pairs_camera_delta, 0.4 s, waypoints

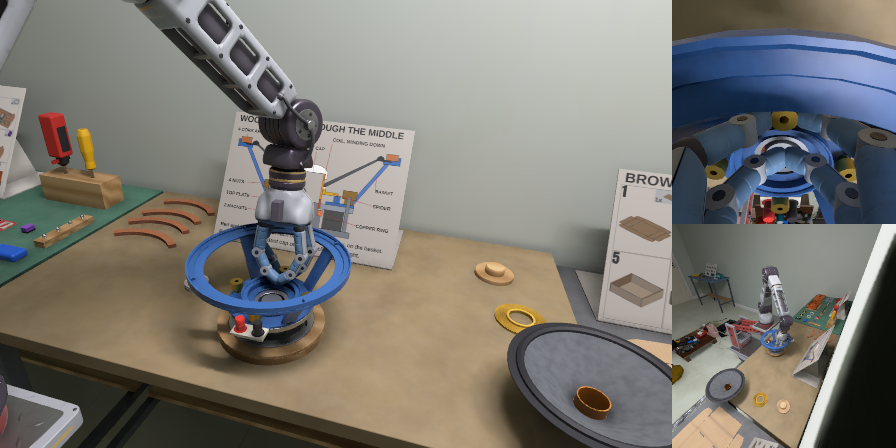R -93 83 731, -9 96 26, 98 13 -16, 13, tips 18 -14 145, 18 15 145, -18 5 145, -18 -4 145. Base. Camera 488, 5 -89 -45

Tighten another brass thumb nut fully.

position x=-4 y=-2 z=+0 rotation rx=-0.7 ry=+12.5 rz=+6.2 grip=-13 thumb thumb_x=+1 thumb_y=+31 thumb_z=-19 index index_x=+0 index_y=-43 index_z=-31 middle middle_x=+0 middle_y=-41 middle_z=-34 ring ring_x=+0 ring_y=+40 ring_z=-34
